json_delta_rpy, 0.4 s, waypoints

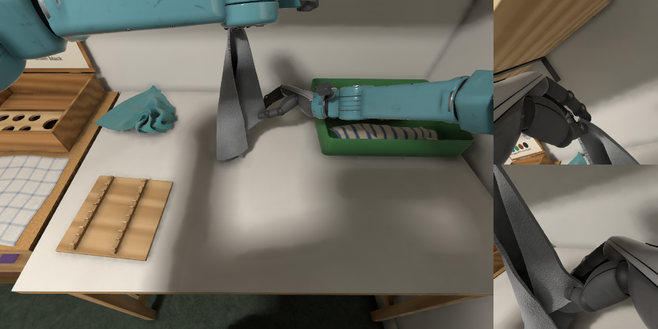R 648 -38 122, -18 85 -50, 98 22 2, 0, tips 14 43 122, 20 56 125, 4 55 124. L 657 26 330, 54 1 -84, -78 -36 -50, 0, tips 15 -42 123, 26 -52 125, 4 -54 124. Base. Head 0 52. Camera 166 0 520, 62 0 -78, 0 -100 0

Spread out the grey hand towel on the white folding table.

{"right": {"position": {"x": 0.8, "y": -13.4, "z": 11.3}, "rotation": {"roll": -3.1, "pitch": -3.1, "yaw": -1.3}, "thumb": {"thumb_x": 3.3, "thumb_y": 19.7, "thumb_z": -9.0}, "index": {"index_x": -0.1, "index_y": -16.1, "index_z": -7.0}, "middle": {"middle_x": 0.5, "middle_y": -5.0, "middle_z": -2.2}}, "left": {"position": {"x": 0.8, "y": 8.1, "z": -1.2}, "rotation": {"roll": 0.5, "pitch": 0.3, "yaw": -3.1}, "thumb": {"thumb_x": 3.3, "thumb_y": -20.7, "thumb_z": -9.5}, "index": {"index_x": -6.2, "index_y": 13.9, "index_z": -7.5}, "middle": {"middle_x": 0.9, "middle_y": 5.8, "middle_z": -3.0}}}
